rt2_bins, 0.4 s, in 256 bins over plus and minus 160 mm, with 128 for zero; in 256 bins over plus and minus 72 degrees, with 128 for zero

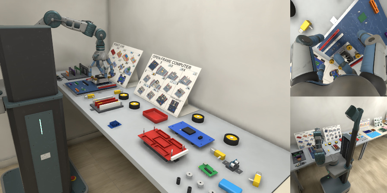R 88 -481 116, 1 0 -100, 100 0 1, 43, tips 0 -68 157, 82 0 158, 0 -6 133, -85 0 158. Base. Camera -1248 165 558, 73 -57 -39, -60 -80 5

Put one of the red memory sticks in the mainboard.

0 52 158 120 128 129 128 202 128 128 128 131 128 128 128 122 120 128 128 128 128 128 128
